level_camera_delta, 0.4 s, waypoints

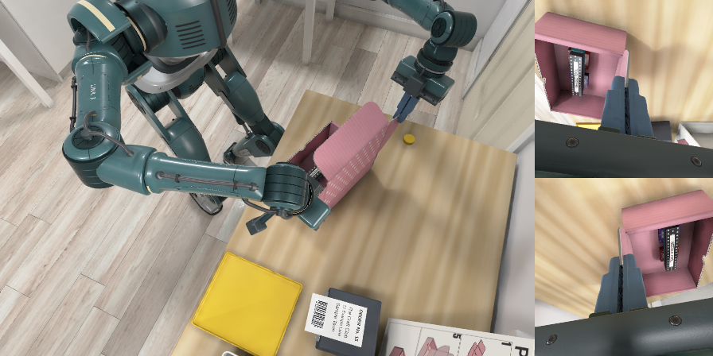R 57 677 288, 24 94 24, -71 0 70, 2. L 279 678 513, -24 94 -24, 71 1 -70, 2. Base. Camera 865, -3 88 47, 100 4 0

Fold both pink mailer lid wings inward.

R489499519500548500498 L479500512501451500498 B500500500
